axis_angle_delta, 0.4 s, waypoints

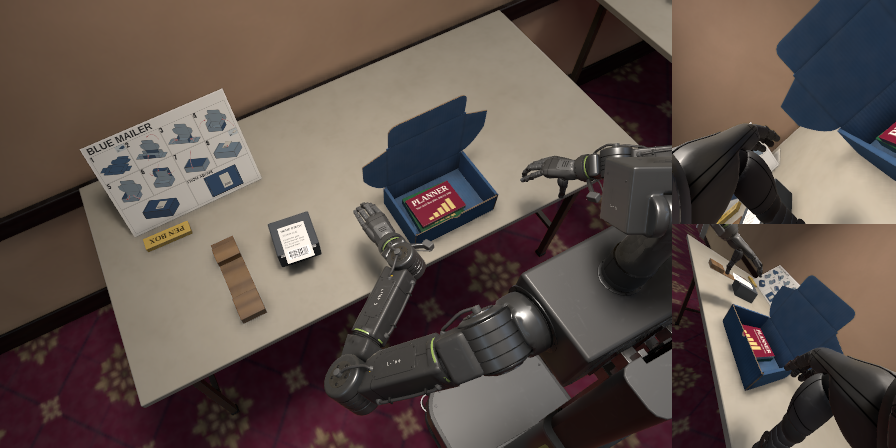R 401 -230 931, 14 10 -99, 81 56 17, 81, tips 12 -11 103, 18 90 104, 3 90 105, -11 91 102, -23 88 86. L 511 197 922, 47 0 -88, -88 0 -47, 81, tips 13 21 97, 18 -99 99, 4 -100 99, -11 -100 96, -24 -96 80. Base. Camera -85 495 2112, 48 -15 -87, -45 -89 -9

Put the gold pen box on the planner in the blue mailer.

right position: 0.0 -0.1 0.0; thumb: 0.0 0.0 0.0; index: 0.0 0.0 0.0; middle: 0.0 0.0 0.0; ring: 0.0 0.0 0.0; little: 0.0 0.0 0.0
left position: 0.0 -0.1 0.0; thumb: 0.0 0.1 0.0; index: 0.0 0.0 0.0; middle: 0.0 -0.1 0.0; ring: 0.0 0.0 0.0; little: 0.0 -0.1 -0.1
base: 0.0 2.9 -1.2
